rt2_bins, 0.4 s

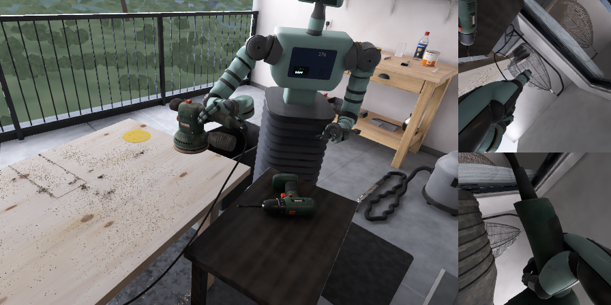R 546 -428 1032, 47 -79 -41, 57 -9 82, 0, tips 13 30 102, 17 38 102, 4 34 99. L 422 24 1015, 36 -28 89, -68 57 46, 22, tips 47 -87 63, 22 -117 86, 4 -126 89. Camera 1412 -335 1434, -86 1 -51, -3 100 7

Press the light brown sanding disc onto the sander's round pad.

0 121 72 94 129 128 119 255 128 128 128 128 128 128 128 128 128 124 137 127 128 128 132 184 128 128 128 128 128 128 128 128 128
